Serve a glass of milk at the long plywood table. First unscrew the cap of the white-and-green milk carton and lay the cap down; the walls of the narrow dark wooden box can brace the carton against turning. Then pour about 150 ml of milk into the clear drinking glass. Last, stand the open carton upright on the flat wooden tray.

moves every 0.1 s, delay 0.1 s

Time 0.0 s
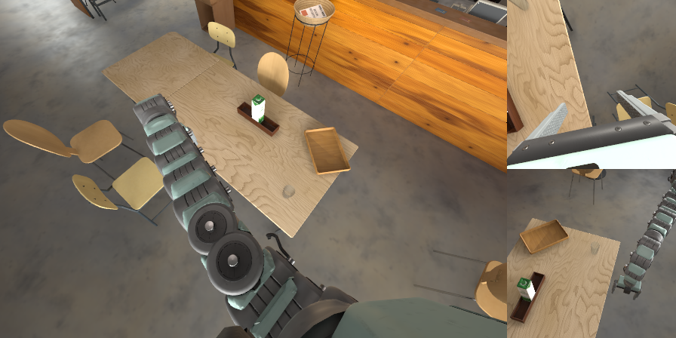C567 R414684352500600500435500424110e444593309

hold
B500497500
B500491500
B500481500
B500472501
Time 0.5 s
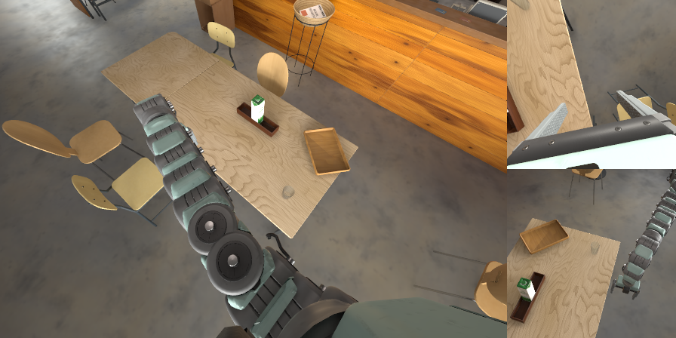C567 R414684352500600500435500424110e443593308

B500463501
B500455501
B500448500
B500442501
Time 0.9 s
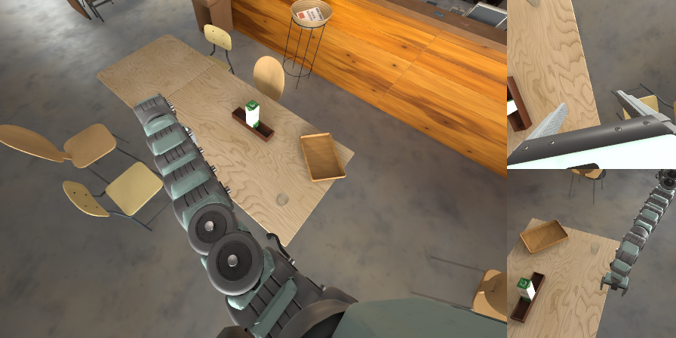C567 R414684352500600500435500424110e442593306

B500437501
B499434501
B499433501
B500432501
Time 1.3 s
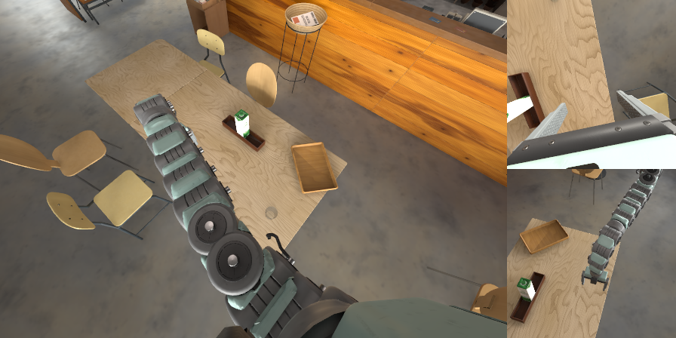C567 R414684352500600500435500424110e441593306

B500432501
B500434501
B500437501
B500442501
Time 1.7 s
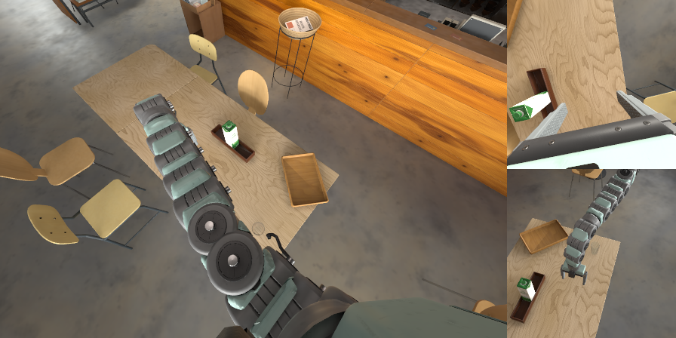C567 R414684352500600500435500424110e442593306

B499448501
B499454501
B500462500
B500470500
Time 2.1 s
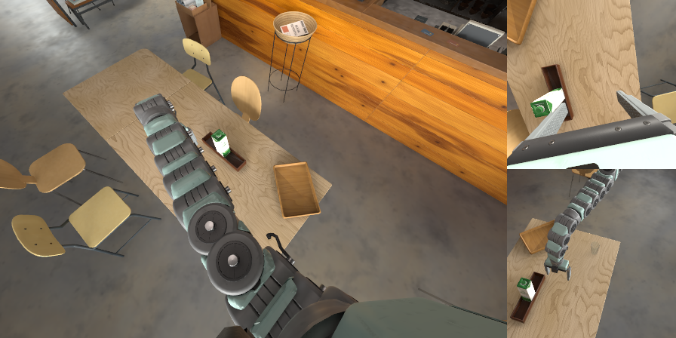C567 R414684352500600500435500424110e442593307

B500479500
hold
hold
hold
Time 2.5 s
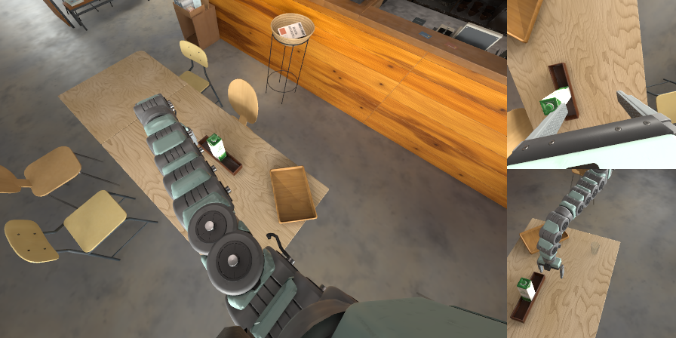C567 R414684352500600500435500424110e444593309

hold
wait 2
R500500500500501500500
R500500502500503501500
R501500504500507502500
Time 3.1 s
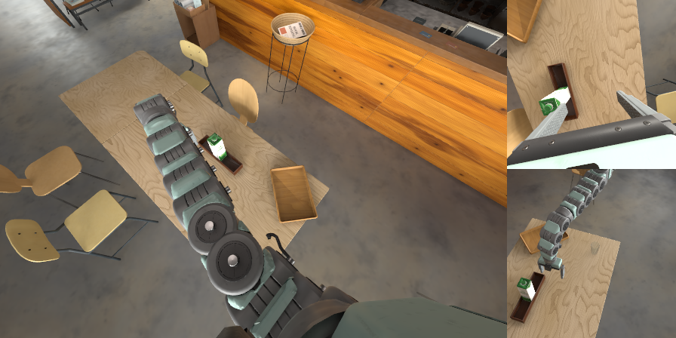C567 R414684352500600500435500424110e444593309

R502501506500511502500e507505503
R502501507500514503500e508508503
R504502510500518504500e511508503
R504501512500522505500e512509504
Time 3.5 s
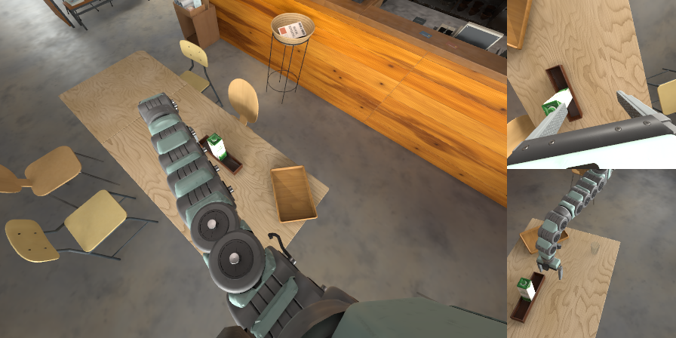C567 R415684354497600500424498435110e446594310

R506501514500525506500e514511504
R507500516499528507500e518512505
R508499519499531507500e519512506
R510498520499533508500e520515505
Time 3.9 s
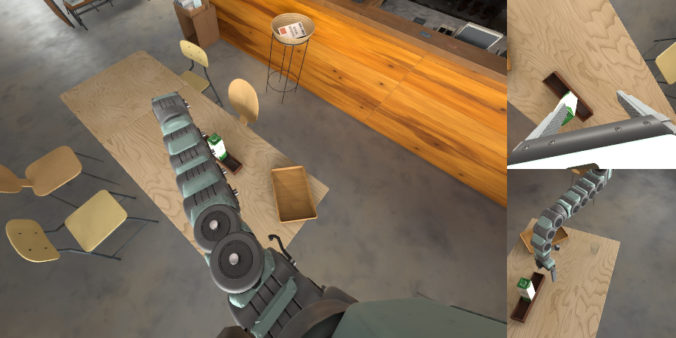C567 R417684360489599502407490466110e452598312

R510496520498534509500e522513505
R514495522498536509500e525515503
R515494523497537510500e526514504
R516493522497538511500e526514502
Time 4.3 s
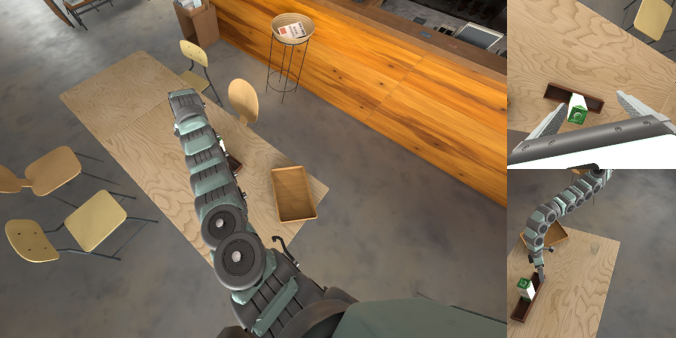C567 R422682369479598507404479516110e461602314

R517489523496538511500e528513503
R518490520495538512500e528513502
R519488520496537512500e528514499
R518487516495536512500e527512497
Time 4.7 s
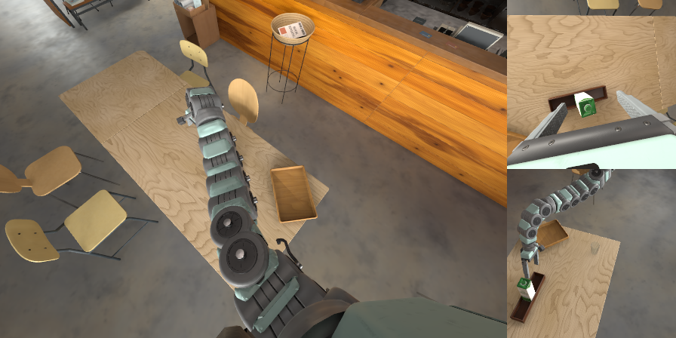C567 R429678378470594515431468565110e472607316

R520486515494535513500e528510499
R518485513494533513500e527509498
R518485510494531513500
R515486506493529513500
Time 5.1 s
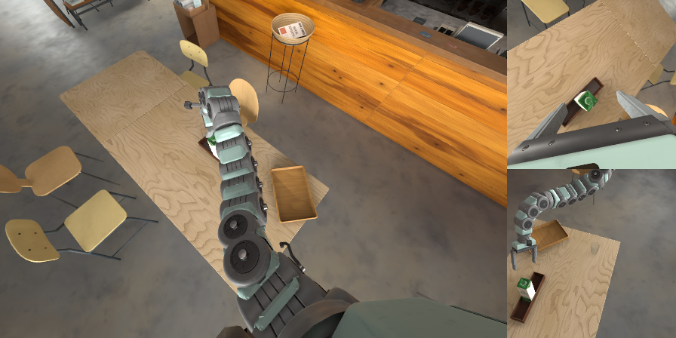C567 R437672385464590525479466592110e483611315

R514488504493527512500
R511486503494525512500
R510488500494523511500
R510490497493520510500
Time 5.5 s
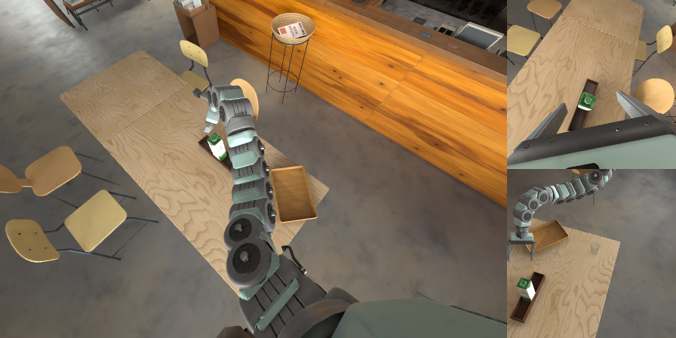C567 R442666387460586532523475594110e492613313

R507489497494518510500e517505498
R505491496494516509500
R505495495494513507500
R503495495495511506500
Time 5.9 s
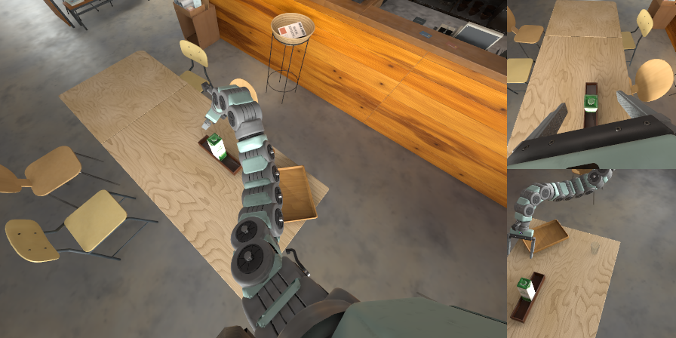C567 R446661386458583536550489586110e500615311

R503496496496509505500
R502497496497507504500
R501497497498505503500
R501498498498503502500
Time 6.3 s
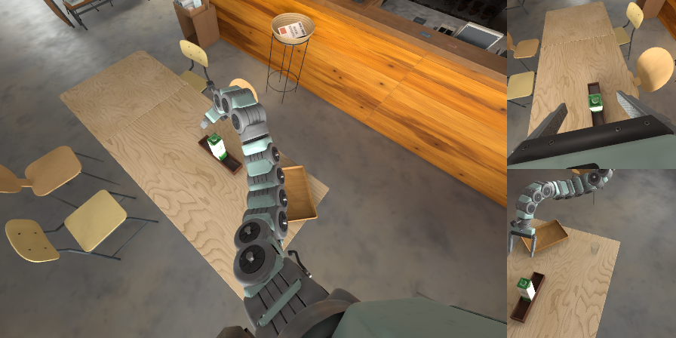C567 R447659384457582537562498578110e503615310

hold
hold
hold
R500501500
R500505500e500505500
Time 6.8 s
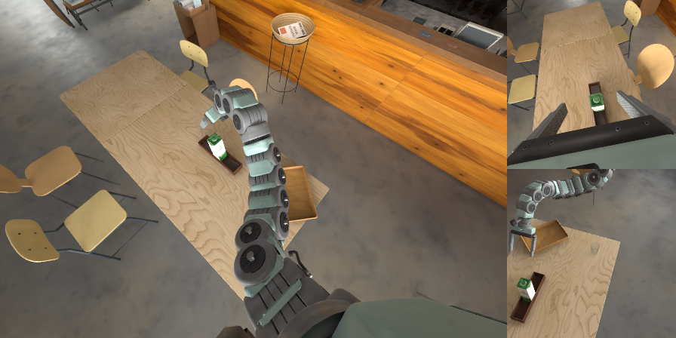C567 R447659383456582537565500576110e504615309

R500510500e500510500
R500516500e500517500
R500521500e500522500
R500526500e500525499
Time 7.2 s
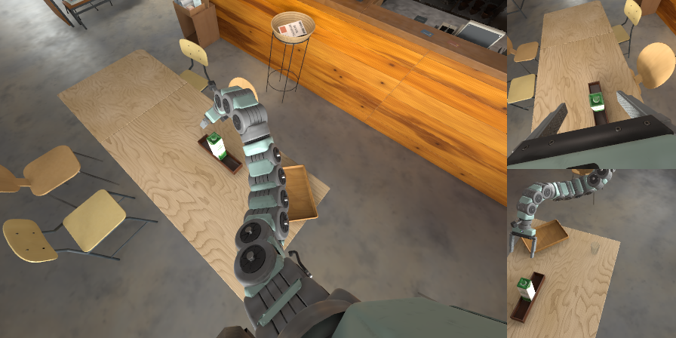C567 R447659383456582537564500576110e504615309

R500529500e500527498
R500527500e500526499
R500525500e500524499
R500522500e500523500
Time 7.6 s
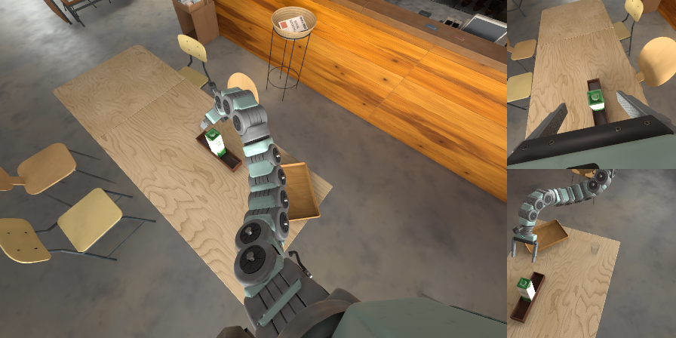C567 R447661383456582537564500576110e504616309

R500524500e500524500
R500522500e500522500
R500519500e500519500
R501519500e500519499
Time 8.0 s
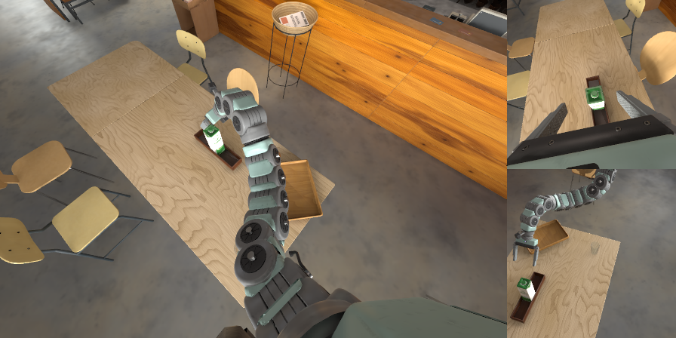C567 R447661383456582537564500577110e504617309

R500521500e500521499
R500522500e500523500
R499522500e500524500
R500523500e500524500
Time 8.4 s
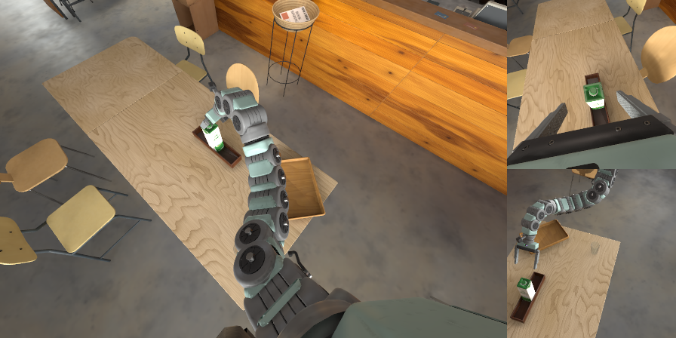C567 R447661383456582537564500576110e504616309

R500522500e500523500
R500518500e500521500
R500513500e500515501
R500507500
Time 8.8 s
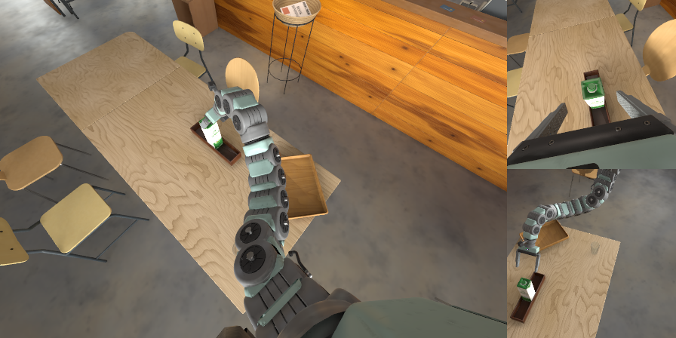C567 R447660383456582537564500576110e504616309

hold
hold
hold
hold
